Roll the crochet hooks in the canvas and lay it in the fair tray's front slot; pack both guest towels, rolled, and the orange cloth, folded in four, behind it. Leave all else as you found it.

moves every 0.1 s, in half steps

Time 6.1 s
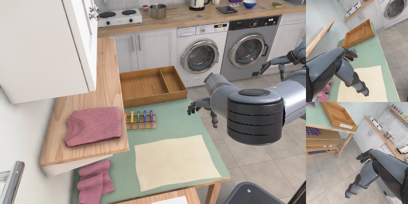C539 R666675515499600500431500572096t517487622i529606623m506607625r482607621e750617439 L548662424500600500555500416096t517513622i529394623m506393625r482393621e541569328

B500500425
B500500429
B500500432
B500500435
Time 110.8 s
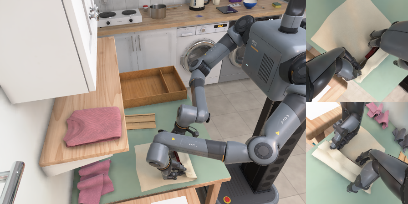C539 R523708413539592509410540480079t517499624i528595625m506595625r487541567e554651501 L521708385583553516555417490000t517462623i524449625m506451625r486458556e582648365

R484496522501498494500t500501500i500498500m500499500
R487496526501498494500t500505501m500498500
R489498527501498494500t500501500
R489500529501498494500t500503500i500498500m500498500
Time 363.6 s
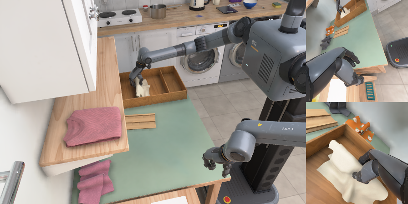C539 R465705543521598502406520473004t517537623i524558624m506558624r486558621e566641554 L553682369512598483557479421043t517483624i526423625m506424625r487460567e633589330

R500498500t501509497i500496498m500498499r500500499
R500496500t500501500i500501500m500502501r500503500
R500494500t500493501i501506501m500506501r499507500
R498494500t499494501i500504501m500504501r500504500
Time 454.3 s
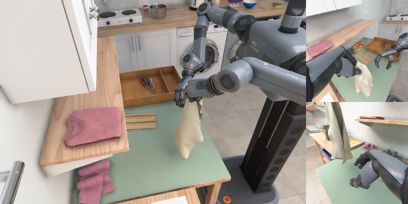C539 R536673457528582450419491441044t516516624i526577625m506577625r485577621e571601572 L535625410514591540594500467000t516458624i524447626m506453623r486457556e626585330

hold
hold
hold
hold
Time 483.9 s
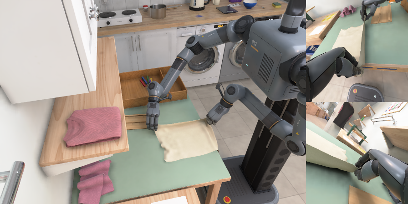C539 R492709451494589456489455411000t516547620i524555624m506554623r487551621e553637544 L568711464496595529574483565000t517458624i524447626m506454623r486457556e641675394

R502506504498500500500 L497502508498496496500
R501506506496500500500 L499502508496496496500
R501506506494500501500 L499502510496496496500
R501504506494500501500 L497502514495494494500
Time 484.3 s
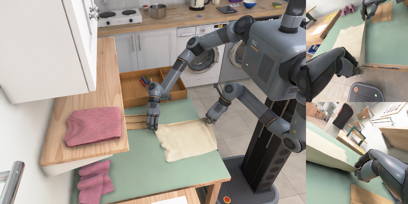C539 R492710452494588453489452413000t516547620i524555624m506554623r487551621e555638544 L568712466498596527571483568000t517458624i524447626m506454623r486457556e640676398

R501506506494500501500 L497502512495494494500
R501504506494500501500t503509497 L497502512496496496500
R501500506t503504499i500494498m500498500r500501500 L497500512t502485494i499511496m500502498r500501502
R499500506t502494502i500500499m500502501r499506500 L497500512500498498500t501493497i500506498m500498500r500501505e487502511
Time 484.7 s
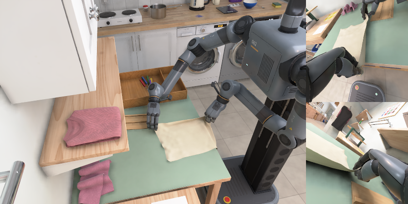C539 R492711453493586450489450414000t516547620i524555624m506555624r487552621e556640544 L567712469500597524569483570000t517458624i524447626m506454623r487458557e638676403

R499500506t501488504i500504501m500505501r499508500 L497500512t500505499i500496499m500489501r500502509
R499500506t501488503 L497500512t500501500i500500499m500494502r500501508
R499498508t500488502i501506501m500506500r499506500 L497500512t499506499i501495498m500489502
R499498508t500495500i500502500m500502500r500502500 L497500512t500504500i500497499m500495501r500500502
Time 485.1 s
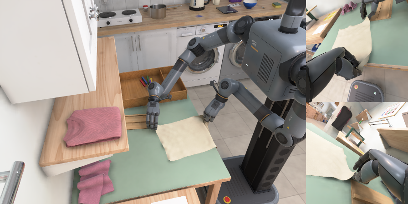C539 R492711455493586450489450414011t517532624i525560625m506561624r486561621e556640545 L566712472500597524568482571002t517462623i524444624m506443625r487459566e636676406

R499498508t500495500i500505500m500504500r500505500 L499500512t500508499i501491499m500492500
R499498510t500499500i500502500m500502500r500502500 L499500512t500503500i500497501m500498500
R499498512502500500500t500496500i500505500m500505500r500505500 L497498514500502502500t500507500i501493501m500494500
R497498514504500500500t500498500i500502500m500502500r500502500 L496498517500504502500t500504501i500497501m500497500
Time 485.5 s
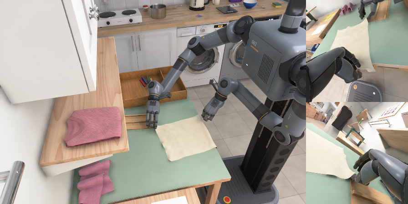C539 R491710457494587451489450414019t517529624i525565625m506565624r486565621e556639546 L566712475499597524569483570015t517469623i525437625m506437625r487459567e635676408

R498494516504502500500t500496500i500504500m500504500r500504500 L494500521500504502500t500506500i501495500m500494500
R498492516506504499500t500498500i500502500m500502500r500502500 L492498523502506502500t500502500i500498500m500498500
R496488521506502499500t500497500i500503500m500503500r500503500 L492496523502506502500t500504500i500496500m500496500
R496486523506502499500 L494496521502506502500t500502500i500498500m500498500
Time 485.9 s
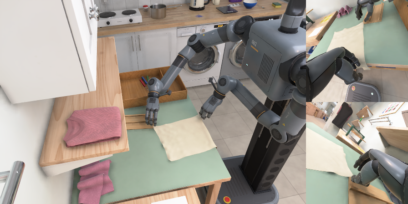C539 R491708462493589455487454412025t517526624i525568625m506568624r486568621e557636549 L564712480499597525572483567024t517473624i525433625m506433625r487459567e633676410

R497484524508504499500t500497500i500503500m500503500r500503500 L493496515502506502500t500504500i500496500m500496500
R499482526508504499500 L493492509502508502500
R499474530510510497500 L492486501502514504500
R500466536514518495500 L489476495501518506500
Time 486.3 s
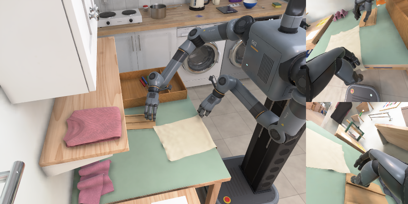C539 R490704468492592462481461410029t516524624i526570625m506570624r485570621e557630554 L563709481499596526578484560030t517476624i526430625m506430625r487459567e631676410

R504454540514520495500 L485464490501520506500
R507446544514520495500 L481456488501520506500e479502474
R507442548516520494500 L478450484501520506500e475500474
R505440550516520494500 L476446480499520506500e476500478
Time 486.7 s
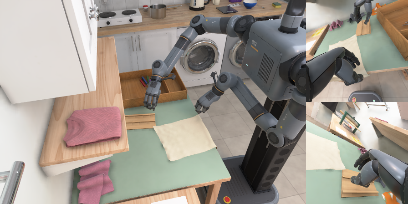C539 R492692479490596474465472411030t516524624i526570625m506570624r485570621e561615564 L558699478499596527587488548030t517477624i526430625m506430625r487459567e627676405

R505444550514520495500 L474446481501520506500e478500480
R503448548514520495500 L474450481501520506500e478498478
R501456546514520495500 L476456480501520506500e478498478
R499464546510520495500 L476464478499518506500e479498476
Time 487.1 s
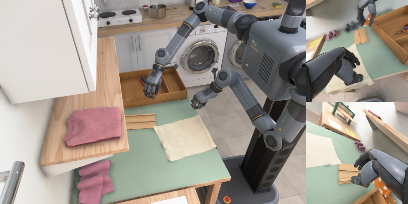C539 R492682490491598485450482415030t516524624i526570625m506570624r485570621e564598568 L553689474499596527594492534030t517477624i526430625m506430625r487459567e622676400

R497468545507520493500 L475468476498518504500
R494470543505522493500 L475468474500518504500
R494472543506522495500 L475470470500518504500
R496472543506522495500 L475472468498518504500
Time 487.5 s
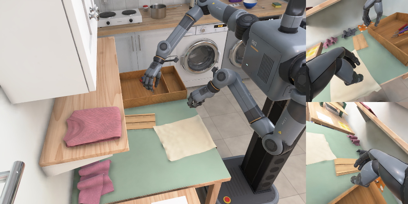C539 R491675500493599490436488424030t516524624i526570625m506570624r485570621e569588570 L547682468500596526598495520030t517477624i526430625m506430625r487459567e618675394

R496474543505522493500 L474472466498518504500
R494476543505522493500 L474474462500518504500
R494478543507520493500 L472476461500518504500
R494480543508520495500 L472478461500518504500
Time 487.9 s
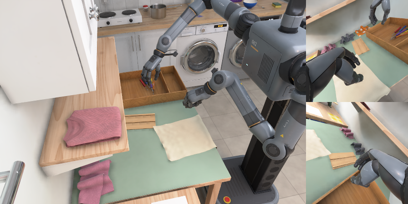C539 R490670510496600496424494435030t516524624i526570625m506570624r485570621e573581570 L541677460501597526600498506030t517477624i526430625m506430625r487459567e615674388

R494484537506520495500 L476480462500516502500
R493488533504518496500e510492503 L479482468498514502500
R495492529504514496500e508498503 L481488472498512502500
R496496523504512496500e504498502 L483492476500510502500
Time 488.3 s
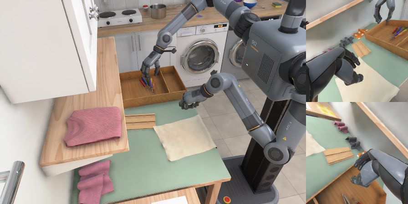C539 R489668517499600499416498445030t516524624i526570625m506570624r485570621e575578571 L536673453502597525600499496030t517477624i526430625m506430625r487459567e613672382

R495496515502508498500 L488494481500506502500
R497496510502506500500 L493494487500504502500
hold
L500500498
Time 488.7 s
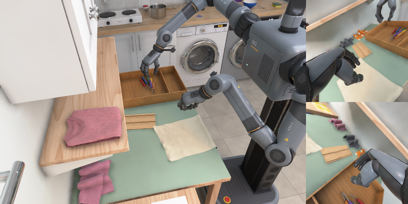C539 R489667519499600500414499448030t516524624i526570625m506570624r485570621e576578571 L535672451502597526600500493030t517477624i526430625m506430625r487459567e613671380

hold
hold
R500500500 L495506494498500500500t500501500m500499500
L489514489t500502500i500498500m500498500
L480520484496498500500t500503500m500498500e495496488
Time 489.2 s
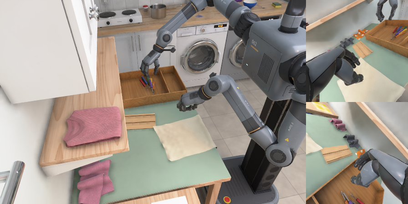C539 R489667519499600500414499448030t516524624i526570625m506570624r485570621e576578571 L534674449501597525600500493032t517477624i526429625m506429625r487459567e613671379

L476528478494496499500i500498500e493494487
L469534473492494501500t500504500i500496500m500497500
L465540469490494501500t500502500i500498500m500498500
L464546468488494499500t500506500i501494500m500494500
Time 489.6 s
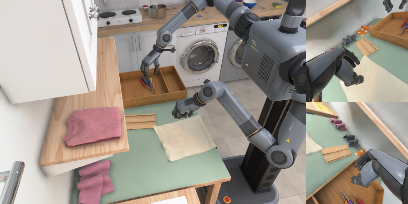C539 R489667519499600500414499448030t516524624i526570625m506570624r485570621e576578571 L527681444501598519600500497039t516481624i526425625m506426625r487459567e612670376

L462550468488494499500t500502500i500498500m500498500
L465554471488492501500t500506500i501494500m500494500
L472552479488492501500t500502500i500499500m500498500
L479550488488494501500t500507500i501494500m500493500
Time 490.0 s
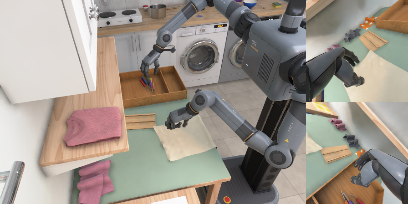C539 R489667519499600500414499448030t516524624i526570625m506570624r485570621e576578571 L519693437500600510600499502049t516486624i527420625m506420625r487459567e610669376

L483548492488494501500i501495500
L485548495492494501500
L490548499494496501500
L492542501496498502500
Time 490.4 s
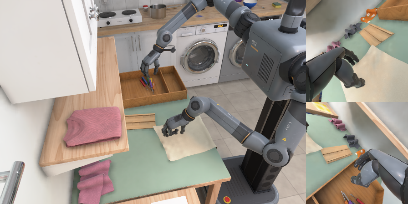C539 R489667519499600500414499448030t516524624i526570625m506570624r485570621e576578571 L516703436500600503600500506059t516491624i527416625m506415625r487459567e609670378

L496534498496498502500
L498528500496498500500
L498522500498498500500
L498516500
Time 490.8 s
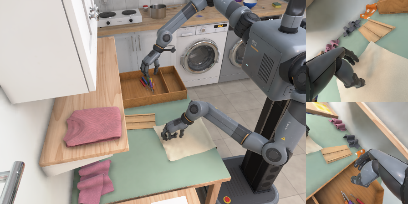C539 R489667519499600500414499448030t516524624i526570625m506570624r485570621e576578571 L515710436499600500600501507059t516491624i527416625m506415625r487459567e610670380

L500512500498498500500e498498496
L500506500
hold
hold
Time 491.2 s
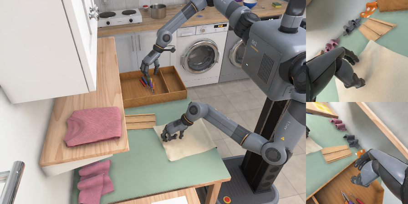C539 R489667519499600500414499448030t516524624i526570625m506570624r485570621e576578571 L515712436499600499600501508059t516491624i527416625m506415625r487459567e609670379

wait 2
L502502500
L502504500
L500504500
L500504500
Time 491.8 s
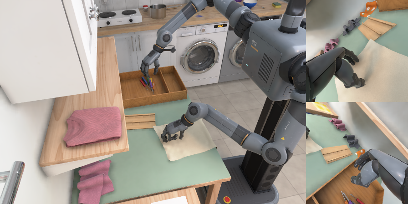C539 R489667519499600500414499448030t516524624i526570625m506570624r485570621e576578571 L515712436499600499600501508059t516491624i527416625m506415625r487459567e609670379

hold
L500502500
L500504500
L500504500
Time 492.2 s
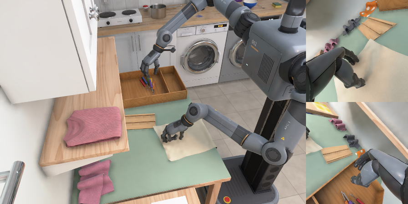C539 R489667519499600500414499448030t516524624i526570625m506570624r485570621e576578571 L515713436499600499600501508059t516491624i527416625m506415625r487459567e609670379

L500504500
hold
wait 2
L500500498
L500502496
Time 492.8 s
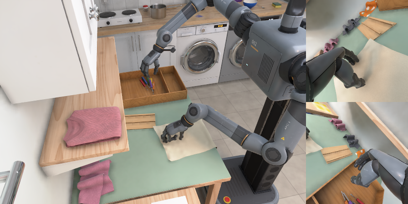C539 R489667519499600500414499448030t516524624i526570625m506570624r485570621e576578571 L515714436499600500600501508059t516491624i527416625m506415625r487459567e609670379

L497504492500502500500
L495504488500504500500
L492506485500504500500m500499500
L492504483500504500500
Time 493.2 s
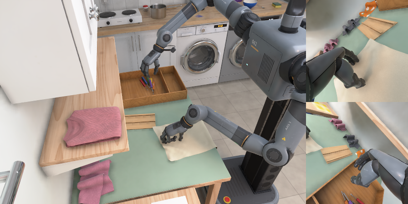C539 R489667519499600500414499448030t516524624i526570625m506570624r485570621e576578571 L514714434498600500600502506060t517492624i527416625m506416624r487459567e609670378

L492504479500506500500
L490504479500506500500m500499500
L490504479500506500500t500499500
R500500500 L490504479500506500500
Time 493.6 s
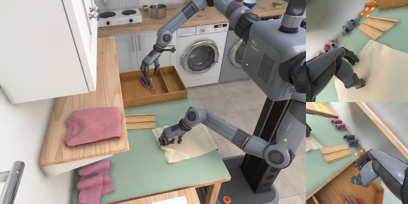C539 R489667519499600500414499448030t516524624i526570625m506570624r485570621e576578571 L512714430499600500600501502060t517492624i527416625m506415624r487459567e609668375

L490504481m500499500
L492504483500504500500
L494504484500504500500
L495504488
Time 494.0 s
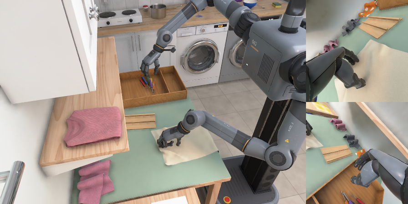C539 R489667519499600500414499448030t516524624i526570625m506570624r485570621e576578571 L510714427499600500600501499060t517492623i527416625m506415624r487459567e609667372

L497504492500502500500i500499500m500499501
hold
hold
L500504498
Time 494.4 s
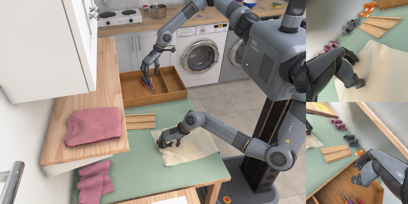C539 R489667519499600500414499448030t516524624i526570625m506570624r485570621e576578571 L510714426498600500600502498060t517492623i527415625m506415625r487459567e609667372

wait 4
Lt500499501
hold
Lt499498500
Lt499500500
R498502502 L500504498t500495500i500503500m500503500r500500499
R499504508500502498500 L500500498t501489499i500506500m500507499r500500497
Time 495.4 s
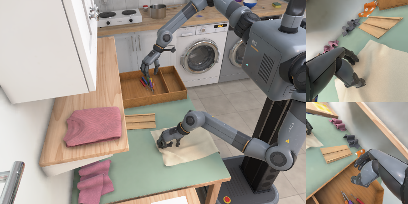C539 R489667519499600500414499448030t516524624i526570625m506570624r485570621e576578571 L510714426499600500600501498059t517491624i527415625m506415625r487459566e608667372

R498508516500504498500 L500496498
R497512524500506500500 L500492500i500505499m500506499r500500497
R497514530500508500500 L500486502t499509500i500496500m500495500r500500503
R496518537500510500500 L500482500m500493501
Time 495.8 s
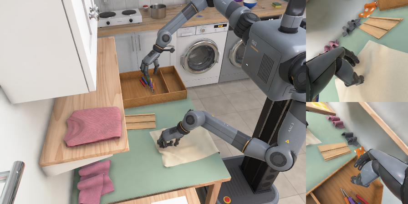C539 R488670524500600500412500452030t516524624i526570625m506570624r485570621e577579572 L510712426499600500600501498045t517483623i527420624m506421624r487460564e608667372

R496522543500512500500 L500478500
R495524547500514500500 L500474500i500498500
R495528547500514500500 L502470496502504500500t500499500i500501500m500501500
R497530545500514498500 L507466487504512498500
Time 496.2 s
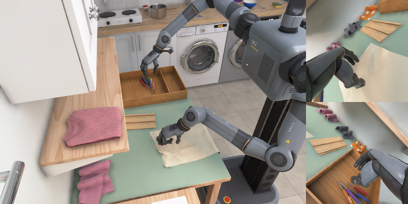C539 R487675534500600500408500461030t516524624i526570625m506570624r485570621e578581573 L510706425499600501600501496059t516491623i527416625m506415625r487459567e608666370

R496528543500512500500i500499500m500499500r500499500 L511464475506516497500i500499500m500501500
R496526541502510500500 L518464460506518497500t501494500i500502500m500502500r500500499
R496528541502512500500t500501500 L525464447506518497500t500499500i500501500m500501500r500501500
R496528539500512502500 L528462439506518497500t500498500i500501500m500501500
